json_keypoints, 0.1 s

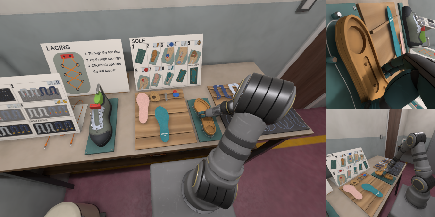R 391 -123 38, 46 1 -89, -1 100 0, 56, tips 13 6 105, 17 73 105, 3 76 105. Base. Camera 13 150 647, 59 -7 -80, -12 -99 0
{"arm": {"points": [335.3, -124.1, 144.0, 391.6, -161.5, 37.8, 390.5, -85.4, 37.7], "thumb": [13.4, 5.5, 104.5], "index": [17.2, 72.7, 105.4], "middle": [3.5, 75.8, 105.4]}, "base": [0.0, 0.0, 0.000]}

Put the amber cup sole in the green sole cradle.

{"arm": {"points": [335.0, -124.1, 136.8, 391.3, -154.1, 30.6, 390.2, -92.5, 30.5], "thumb": [14.3, 34.6, 99.4], "index": [16.8, 54.4, 103.3], "middle": [3.7, 63.6, 103.6]}, "base": [0.1, -0.1, 0.000]}
